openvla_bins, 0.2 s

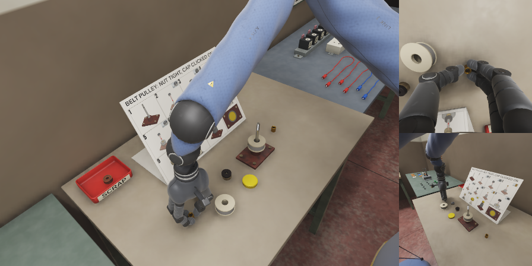R -20 227 821, 6 73 68, -86 39 -34, 4, tips 0 -13 177, 15 12 178, -15 14 178. Base. Camera 743, -7 -74 -67

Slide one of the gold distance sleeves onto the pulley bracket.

128 128 128 128 128 128 1 128 128 128 128 128 128 128 127 128 128 128 128
